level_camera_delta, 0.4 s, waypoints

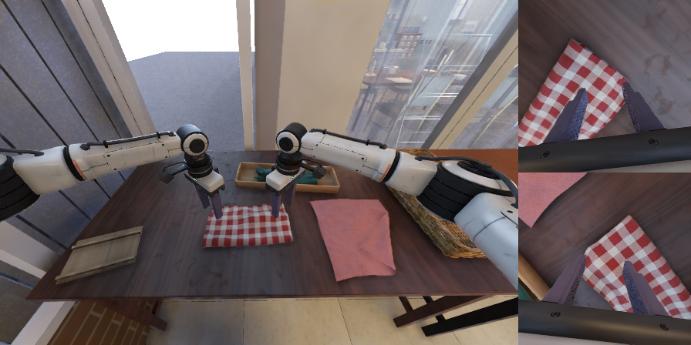R 77 462 369, -1 100 0, -69 -1 -72, 60. L -155 463 361, 1 100 0, -76 1 65, 57. Base. Head 0 40. Camera 537, 0 64 77, 100 0 0

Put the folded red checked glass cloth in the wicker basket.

R510513485498566501500 L493512480498433499500 B500500500 E500499
